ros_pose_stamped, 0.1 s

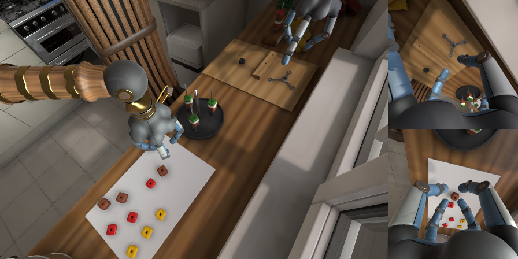R 601 -243 119, 0 0 -100, 93 -37 0, 41, tips 0 -30 179, 31 0 179, 0 30 179, -30 0 178. L 675 367 198, 0 0 -100, 98 20 0, 36, tips 0 28 179, 146 0 157, 0 -28 179, -146 0 157. Camera 904 -294 637, -44 26 -86, 66 74 -11
right_pose: {position: {x: 0.6013, y: -0.2434, z: 0.1185}, orientation: {x: -0.828, y: -0.561, z: 0.002, w: 0.001}}
right_gripper: {position: 0.0408}
right_thumb: {thumb_x: 0.0000, thumb_y: -0.0305, thumb_z: 0.1788}
right_index: {index_x: 0.0305, index_y: 0.0001, index_z: 0.1788}
right_middle: {middle_x: -0.0004, middle_y: 0.0300, middle_z: 0.1789}
right_ring: {ring_x: -0.0304, ring_y: -0.0002, ring_z: 0.1785}
left_pose: {position: {x: 0.6752, y: 0.3667, z: 0.1982}, orientation: {x: 0.633, y: 0.774, z: 0.001, w: 0.002}}
left_gripper: {position: 0.0362}
left_thumb: {thumb_x: 0.0000, thumb_y: 0.0280, thumb_z: 0.1792}
left_index: {index_x: 0.1457, index_y: -0.0001, index_z: 0.1574}
left_middle: {middle_x: 0.0002, middle_y: -0.0277, middle_z: 0.1790}
left_ring: {ring_x: -0.1459, ring_y: 0.0001, ring_z: 0.1573}

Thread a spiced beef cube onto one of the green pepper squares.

right_pose: {position: {x: 0.6209, y: -0.2789, z: 0.0949}, orientation: {x: -0.811, y: -0.584, z: 0.002, w: 0.001}}
right_gripper: {position: 0.0409}
right_thumb: {thumb_x: 0.0000, thumb_y: -0.0299, thumb_z: 0.1790}
right_index: {index_x: 0.0300, index_y: 0.0001, index_z: 0.1789}
right_ring: {ring_x: -0.0300, ring_y: -0.0003, ring_z: 0.1788}
left_pose: {position: {x: 0.6753, y: 0.3665, z: 0.1983}, orientation: {x: 0.633, y: 0.774, z: 0.001, w: 0.002}}
left_gripper: {position: 0.0359}
left_thumb: {thumb_x: 0.0000, thumb_y: 0.0279, thumb_z: 0.1792}
left_index: {index_x: 0.1458, index_y: -0.0001, index_z: 0.1573}
left_middle: {middle_x: 0.0002, middle_y: -0.0278, middle_z: 0.1790}
left_ring: {ring_x: -0.1460, ring_y: 0.0001, ring_z: 0.1572}
